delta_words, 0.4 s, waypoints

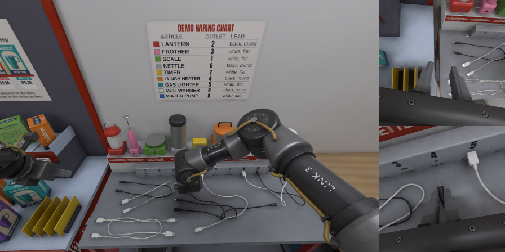R -6 641 438, -1 84 55, 100 0 2, 10. L -429 447 345, 10 86 51, 98 0 -19, 30. Base. Head -3 36. Camera 694, 0 59 81, 100 0 0

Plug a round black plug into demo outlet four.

R left 1 down 10 away 34 tipnear 3 close 10 L right 0 B500500500
